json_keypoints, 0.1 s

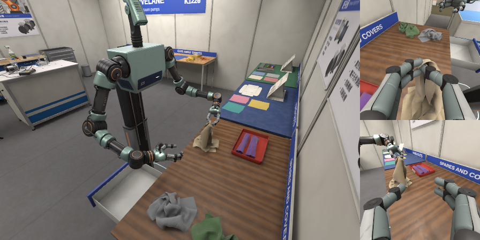R 451 -192 1076, 46 87 -21, 89 -47 0, 59, tips 0 -39 146, 12 37 147, -12 38 146. L 497 196 1048, 22 -85 -48, -97 -25 0, 0, tips 0 7 145, 12 -2 146, -12 -3 146. Base. Camera 835 -740 1716, -46 70 -55, 84 54 -2
{"right": {"points": [396.7, -295.5, 1100.6, 416.4, -173.2, 1075.5, 486.4, -210.0, 1075.8], "thumb": [0.0, -38.7, 145.5], "index": [11.5, 37.5, 146.7], "middle": [-11.5, 37.6, 146.3]}, "left": {"points": [470.2, 298.2, 1105.1, 487.3, 193.8, 1047.6, 506.6, 198.9, 1047.6], "thumb": [0.0, 7.1, 144.6], "index": [11.5, -2.5, 146.2], "middle": [-11.5, -2.7, 145.5]}, "base": [0.0, 0.0, 0.000]}

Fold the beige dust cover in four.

{"right": {"points": [396.7, -295.5, 1100.5, 416.3, -173.2, 1075.5, 486.5, -210.0, 1075.8], "thumb": [0.0, -39.0, 145.5], "index": [11.5, 37.8, 146.7], "middle": [-11.5, 38.0, 146.3]}, "left": {"points": [471.2, 274.2, 1084.6, 487.8, 171.9, 1023.2, 507.2, 177.0, 1023.3], "thumb": [0.0, -17.8, 129.2], "index": [11.5, 17.3, 135.3], "middle": [-11.5, 14.9, 135.9]}, "base": [0.1, 0.1, 0.000]}
